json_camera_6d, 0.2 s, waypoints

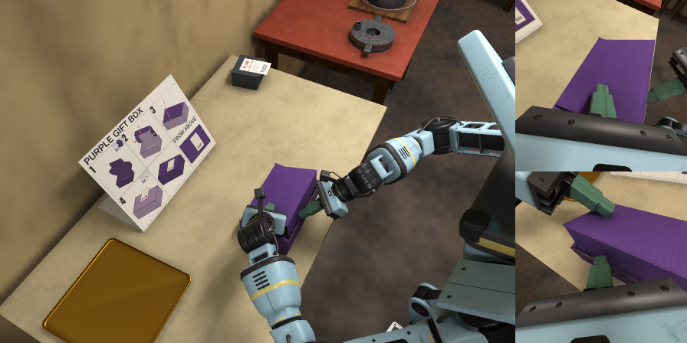R 135 124 1158, -75 52 42, -21 -78 59, 0. L 37 104 1144, 19 -25 95, 97 20 -14, 0. Base. Camera 1107, 0 -60 -80
{"right": {"position": [0.135, 0.124, 1.158], "rotation": [-0.631, -0.352, -0.691, -0.211, -0.779, 0.590], "gripper": 0.000}, "left": {"position": [0.037, 0.104, 1.144], "rotation": [0.151, -0.949, -0.275, 0.970, 0.196, -0.143], "gripper": 0.000}, "base": [0.000, 0.000, 0.000]}

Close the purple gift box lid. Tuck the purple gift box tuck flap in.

{"right": {"position": [0.133, 0.121, 1.155], "rotation": [-0.626, -0.355, -0.694, -0.210, -0.780, 0.589], "gripper": 0.000}, "left": {"position": [0.039, 0.110, 1.147], "rotation": [0.162, -0.952, -0.260, 0.966, 0.207, -0.156], "gripper": 0.000}, "base": [0.000, 0.000, 0.000]}
